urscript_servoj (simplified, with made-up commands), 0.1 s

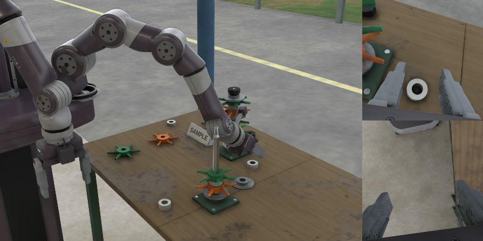R joints -36 22 25 105 0 28 36, 349 25 180, 0 0 -100, 0 100 0, 94. L joints 45 55 40 61 -106 40 -29, 337 663 64, -10 76 -64, 99 14 1, 50. Torso joints 775. Base. Camera 1242 -243 731, -76 52 -40, 57 82 -2
right: servoj([-0.6351, 0.3901, 0.4335, 1.8330, 0.0006, 0.4853, 0.6345])
right: rq_move(0)
left: servoj([0.7895, 0.9516, 0.7050, 1.0732, -1.8551, 0.6903, -0.5089])
left: rq_move(120)
set_torso([0.775])
set_base([0.000, 0.000, 0.0000])

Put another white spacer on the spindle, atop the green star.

right: servoj([-0.6356, 0.3911, 0.4329, 1.8317, 0.0002, 0.4867, 0.6354])
left: servoj([0.7890, 0.9597, 0.7084, 1.0657, -1.8624, 0.6917, -0.5006])
set_base([0.000, 0.000, 0.0001])
